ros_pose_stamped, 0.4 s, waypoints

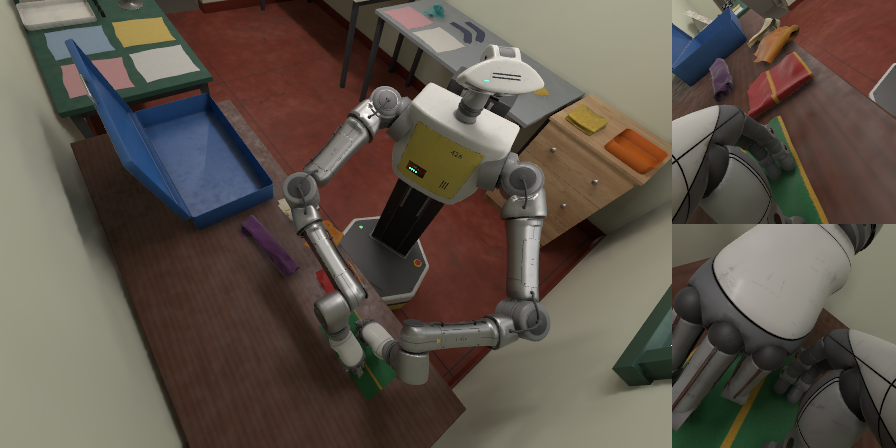R 694 95 797, 0 1 -100, 34 94 1, 47, tips 13 19 134, 26 83 136, 7 82 135, -11 43 72. L 614 125 796, 0 -1 -100, 34 94 -1, 46, tips 14 -20 134, 26 -81 135, 7 -82 135, -11 -44 71. Base. Camera 915 34 1776, -51 -20 -84, -55 82 14
right_pose: {position: {x: 0.6942, y: 0.0950, z: 0.7967}, orientation: {x: -0.171, y: -0.985, z: -0.005, w: 0.001}}
right_gripper: {position: 0.0474}
right_thumb: {thumb_x: 0.0134, thumb_y: 0.0189, thumb_z: 0.1340}
right_index: {index_x: 0.0256, index_y: 0.0827, index_z: 0.1356}
right_middle: {middle_x: 0.0069, middle_y: 0.0823, middle_z: 0.1353}
right_ring: {ring_x: -0.0106, ring_y: 0.0433, ring_z: 0.0717}
left_pose: {position: {x: 0.6139, y: 0.1252, z: 0.7962}, orientation: {x: 0.170, y: 0.985, z: -0.005, w: 0.000}}
left_gripper: {position: 0.0455}
left_thumb: {thumb_x: 0.0135, thumb_y: -0.0197, thumb_z: 0.1340}
left_index: {index_x: 0.0260, index_y: -0.0812, index_z: 0.1351}
left_middle: {middle_x: 0.0069, middle_y: -0.0815, middle_z: 0.1353}
left_ring: {ring_x: -0.0108, ring_y: -0.0438, ring_z: 0.0712}
base: {forward: 0.0000, left: 0.0000, turn_left: 0.000}

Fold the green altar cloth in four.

right_pose: {position: {x: 0.6937, y: 0.0951, z: 0.7926}, orientation: {x: -0.171, y: -0.985, z: -0.005, w: 0.002}}
right_gripper: {position: 0.0480}
right_thumb: {thumb_x: 0.0131, thumb_y: 0.0194, thumb_z: 0.1340}
right_index: {index_x: 0.0257, index_y: 0.0824, index_z: 0.1356}
right_middle: {middle_x: 0.0069, middle_y: 0.0825, middle_z: 0.1354}
right_ring: {ring_x: -0.0106, ring_y: 0.0436, ring_z: 0.0711}
left_pose: {position: {x: 0.6134, y: 0.1249, z: 0.7921}, orientation: {x: 0.171, y: 0.985, z: -0.005, w: 0.000}}
left_gripper: {position: 0.0454}
left_thumb: {thumb_x: 0.0132, thumb_y: -0.0196, thumb_z: 0.1339}
left_index: {index_x: 0.0249, index_y: -0.0823, index_z: 0.1355}
left_middle: {middle_x: 0.0069, middle_y: -0.0821, middle_z: 0.1353}
left_ring: {ring_x: -0.0108, ring_y: -0.0432, ring_z: 0.0708}
